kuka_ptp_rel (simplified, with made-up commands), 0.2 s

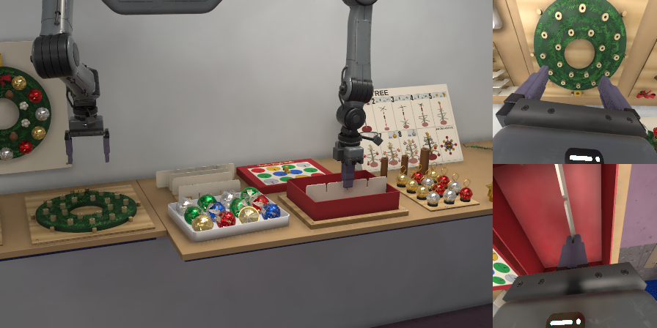R joints 23 75 -124 86 10 -10 -3, 15 -539 92, 0 0 -100, -99 -17 0, 2. L joints -52 3 -10 123 17 -70 -7, 119 220 179, 0 0 -100, 0 100 0, 94. Torso joints 706. Base. Camera -1883 118 818, 93 -17 -32, -18 -98 0

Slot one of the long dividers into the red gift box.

R: PTP_REL {A1 -1.87, A2 -3.66, A3 0.59, A4 -4.52, A5 0.54, A6 0.52, A7 2.42}
R: GRIP(0.0)
L: PTP_REL {A1 0.01, A2 0.02, A3 -0.05, A4 -0.01, A5 0.04, A6 0.01, A7 0.01}
